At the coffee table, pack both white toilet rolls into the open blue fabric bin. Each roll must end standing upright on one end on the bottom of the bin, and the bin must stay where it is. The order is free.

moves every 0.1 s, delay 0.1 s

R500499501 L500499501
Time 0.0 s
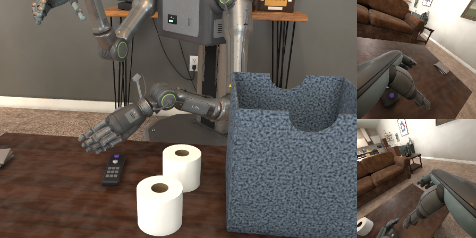C522 R403535547528568432411492456114t518487647i525624648m505625649r485625645l467623622e429577631 L434621507422557527533500594114t518513647i525376648m505376649r485375645l467377622e554617561

L500497498t500497501i500504501m500504500r500504500l500503501
L500494494501501499500t500493501i500507501m500507500r500507500l500505503
L501489485503502496500t500490501i500509500m500510500r500510500l500507504
L501484476506502493500t500489500i500509500m500510500r500510500
L502481467507499490500t500490500i500509500m500511500r500510500l501506503
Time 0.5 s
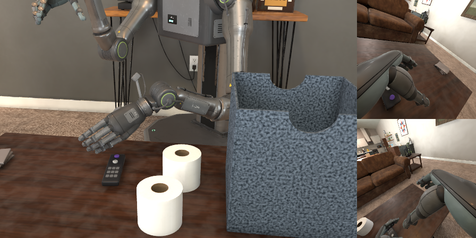C522 R403535547528568432411492456114t518487647i525624648m505625649r485625645l467623622e429577631 L434619505424558529534498594104t518505648i525384650m505383649r485382645l466382625e554615558

L502480461508494487500t500490500i500510500m500511500r500510500l500506502
L504482458508489486500t500490500i500511500m500511500r500511500l500507503
L506485457507486486500t500489500i500511500m500510500r500511500l500509502
L508488457506484486500t500490500i500510500m500510500r500511500l500508501
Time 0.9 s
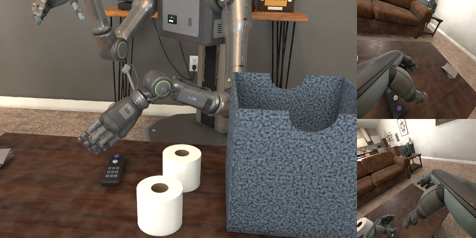C522 R403535547528568432410492456114t518487647i525624648m505625649r485625645l467623622e429577631 L435613492431565531528484595077t518492648i525397649m505397649r485396645l467391629e549605543

L510490457505482487500t500493500i500504500m500505500r500505500
L511491457504481488500t500498500i500503500m500504500r500503500l500504500
L513493457503481489500t500503500i500501500m500501500l500505500
L515493458503480490500t500496499i500505499m500502499
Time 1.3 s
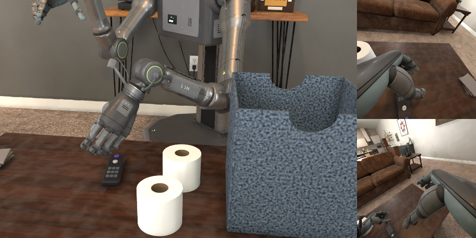C522 R403535547528568432410492456114t518487647i525624648m505625649r485625645l467623622e429577631 L439611476436573522504474597059t518483648i525406649m505406649r485405645l467400630e542596534

L517494459503480490500t500499500i500501500m500501500l500501500
L518495461503480491500t500497500i500502500m500501500l500501500
L519495462502480491500t499500500i500499500m500500501
L521496463502480491500i500499500
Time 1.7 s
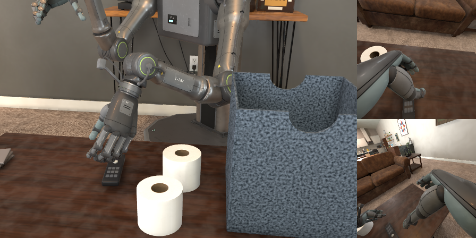C522 R403535547528568432410492456114t518487647i525624648m505625649r485625645l467623622e429577631 L444609460441580511478471593056t518482648i525408649m505408649r485406645l467404630e536588527

L522496465503480491500
L523496467503479491500
L524496470503479491500
L526496472503479492500
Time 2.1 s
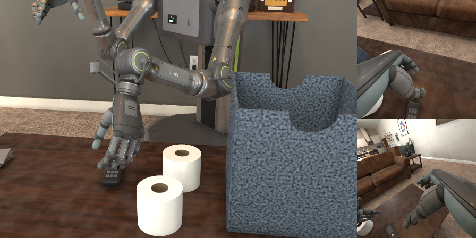C522 R403535547527568432410492456114t518487647i525624648m505625649r485625645l467623622e429577631 L453608446448586501453470583056t517481648i525407649m505407650r485406645l467405630e530580523

L528496475503480492500
L529497478504480492500
L530497481504480492500
L531497484505480492500
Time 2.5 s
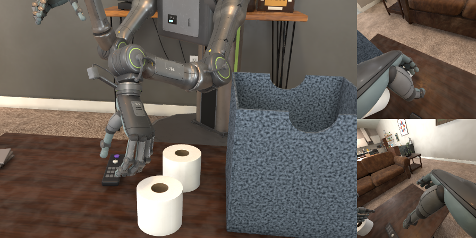C522 R403535547527568432410492456114t518487647i525624648m505625649r485625645l467623622e429577631 L463608436458590493431472567056t517481648i525407649m505408650r485406645l467405630e525572519

L533498487505480492500
L534498490505479493500
L535498493505479494500
L537498496505479495500
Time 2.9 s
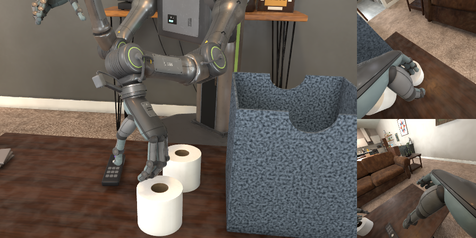C522 R403535547528568432410492456114t518487647i525624648m505625649r485625645l467623622e429577631 L475608430468594490414476545056t517481648i525407649m505408650r485406645l467405630e521564516

L540499499505480496500
L540500500504481497500
L539501501503484498500
L532502501502487499500
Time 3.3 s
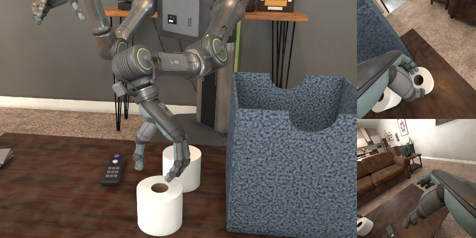C522 R403535547528568432411492456114t518487647i525624648m505625649r485625645l467623622e429577631 L489608428475596488405478520056t517481648i525407649m505408650r485406645l467405630e522558513

L525501501501491500500
L514500501
hold
hold
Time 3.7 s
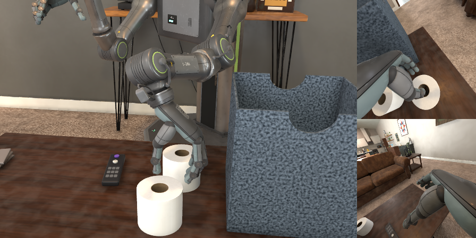C522 R403535547528568432411492456114t518487647i525624648m505625649r485625645l467623622e429577631 L498609428477597487403478508056t517481648i525407649m505408650r485406645l467405630e527558512

L501498502
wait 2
L501500502
L501504503
L501510504
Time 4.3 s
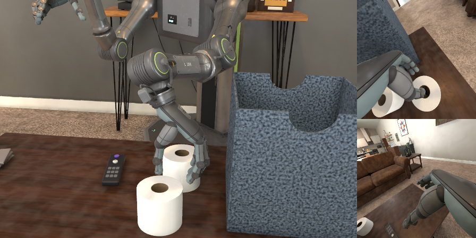C522 R403535547528568432411492456114t518487647i525624648m505625649r485625645l467623622e429577631 L499610428477597487403478507056t517481648i525407649m505408650r485406645l467405630e527558511

L501518504
L501523503
L501526502m500501499
L501527502t500496500i500504500m500505499r500504500l500504500
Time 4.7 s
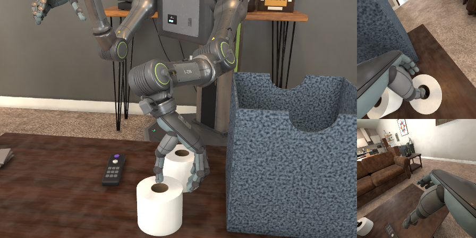C522 R403535547528568432411492456114t518487647i525624648m505625649r485625645l467623622e429577631 L499617428477597487403478507056t517481648i525407649m505408650r485406645l467405630e527561513

L500527502t500493500i500507500m500508500r500507500l500507500
L500522502t500490500i500510500m500510500r500510500l500510500
L501515502t500489500i500511500m500510500r500511500l500510500
L501508502t500490500i500511500m500511500r500511500l500510500
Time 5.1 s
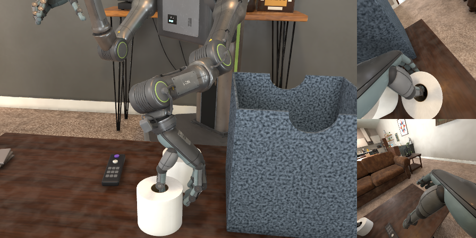C522 R403535547528568432410492456114t518487647i525624648m505625649r485625645l467623622e429577631 L499626428477597488403478507038t517473648i525416649m505417649r485415645l467414630e525563514

Lt500490500i500505500m500505500l500505500
Lt501498499i500501499m500499499r500505500l500504500
Lt502494498i500501499m500499499
Lt502490497i500504499m500501499l500502500
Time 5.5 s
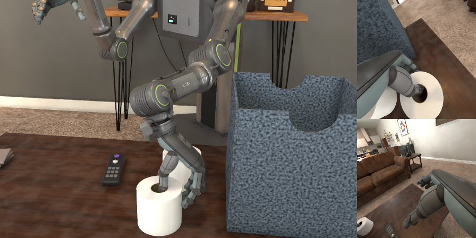C522 R403535547528568432411492456114t518487647i525624648m505625649r485625645l467623622e429577631 L499628428478597487403478508031t517470648i525421649m505421649r485425645l467421630e524563514

L500499502
Lt501490498i499506499m500504500r500501500l500502500
hold
Li500506498r500501500
Lt501490498m500503499
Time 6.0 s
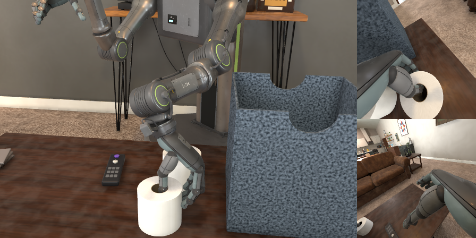C522 R403535547528568432411492456114t518487647i525624648m505625649r485625645l467623622e429577631 L499628428478597487403479507029t518469648i525422649m505422649r485427645l467424630e524563514

R500497502 L500497502
R500494502e500495500 L500494502e497494500
R500488502e500490500 L501488502e497488500
R501482501e501483501 L501480502e497480500
R501476502e500478500 L501474502e497475500
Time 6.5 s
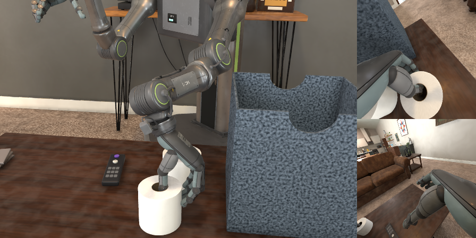C522 R403533547528568432410492456114t518487647i525624648m505625649r485625645l467623622e429576630 L499626428478597487403478508028t518468648i525422649m505422649r485427645l467424630e524562514

R501472502e498474500 L501470502e498473499
R500470502e497473499 L501469502e498473499
R500472501e498474500 L501470502e498473499
R500474501e499475500 L500472502e497473500
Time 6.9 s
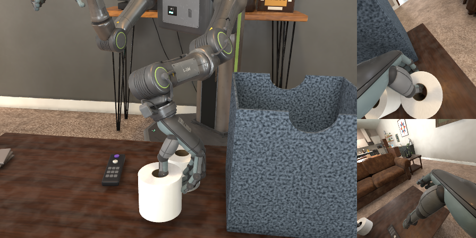C522 R403523547528568432410492456114t518487647i525624648m505625649r485625645l467623622e428567630 L499616428478597487403478507028t518468648i525422649m505422649r485427645l467424630e525554514

R500475501e499476500 L500473502e496473500
R500476502e500477501 L500475502e496473500
R500475502e500476501 L501474502e496473500
R500475502e500477501 L501474502e496472500
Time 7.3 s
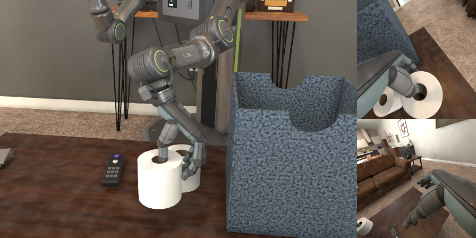C522 R403514547528568432411492456114t518487647i525624648m505625649r485625645l467623622e428558630 L499607428478597487403478507028t518468648i525422649m505422649r485427645l467424630e525545514

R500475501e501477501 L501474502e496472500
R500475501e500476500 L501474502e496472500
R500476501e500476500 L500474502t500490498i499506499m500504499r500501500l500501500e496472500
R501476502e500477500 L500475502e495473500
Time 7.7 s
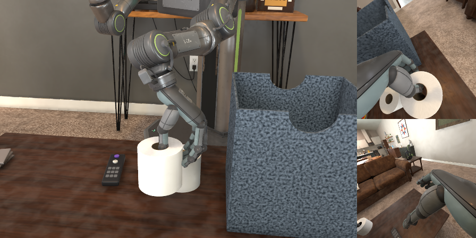C522 R403506547528568432411492456114t518487647i525624648m505625649r485625645l467623622e428549630 L499599428478597487403478507028t518468648i525422649m505422649r485427645l467424630e525537514

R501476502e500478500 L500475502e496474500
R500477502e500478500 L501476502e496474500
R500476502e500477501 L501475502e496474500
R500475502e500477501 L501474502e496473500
